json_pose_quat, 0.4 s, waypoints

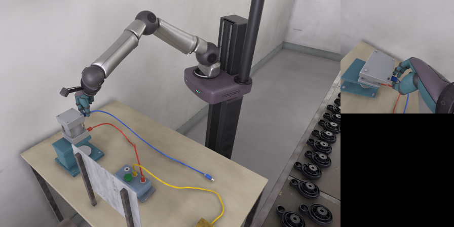R 692 38 238, 4 1 -100, 25 -97 0, 18, tips 14 30 124, 24 63 126, 7 64 125, -10 41 61, -21 39 56. Base. Camera 736 955 861, -35 -72 -60, -90 45 -1
{"arm": {"position": [0.692, 0.038, 0.238], "rotation": [0.004, -0.992, -0.126, -0.019], "gripper": 0.018, "thumb": [0.014, 0.030, 0.124], "index": [0.024, 0.063, 0.126], "middle": [0.007, 0.064, 0.125], "ring": [-0.010, 0.041, 0.061], "little": [-0.021, 0.039, 0.056]}, "base": [0.000, 0.000, 0.000]}

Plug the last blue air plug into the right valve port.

{"arm": {"position": [0.691, 0.036, 0.239], "rotation": [0.002, -0.992, -0.129, -0.018], "gripper": 0.030, "thumb": [0.015, 0.025, 0.125], "index": [0.024, 0.070, 0.125], "middle": [0.007, 0.069, 0.125], "ring": [-0.010, 0.041, 0.066], "little": [-0.021, 0.039, 0.058]}}
